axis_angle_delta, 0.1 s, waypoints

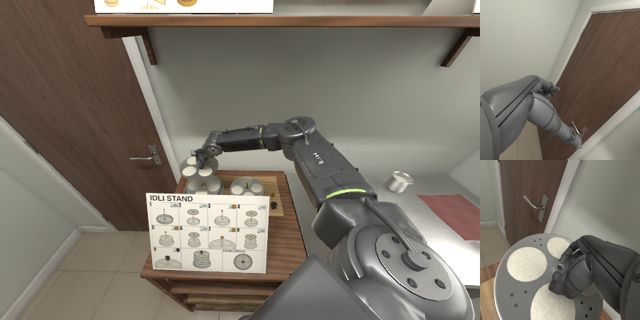R 678 -210 1107, 3 29 -96, 99 -13 -1, 9, tips 14 24 91, 15 53 92, 6 38 53, -8 36 47, -18 35 43. L 497 148 1523, 73 -56 -39, -62 -78 -3, 81, tips 13 10 103, 18 -89 104, 3 -89 105, -11 -90 102, -24 -88 86. Base. Head -35 40. Camera 124 -49 1605, 62 -44 -65, -58 -82 0

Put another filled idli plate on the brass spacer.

right position: -0.1 0.0 -2.0; gripper: 0.0; thumb: 0.2 1.4 -0.7; index: 0.3 -1.3 -0.7; middle: 0.0 -0.1 0.1; ring: 0.0 -0.1 0.0; little: 0.1 -0.1 0.1
left position: -0.1 0.0 0.0; rotation: -0.14 -0.97 0.21 0.1
base: 0.0 0.0 0.0
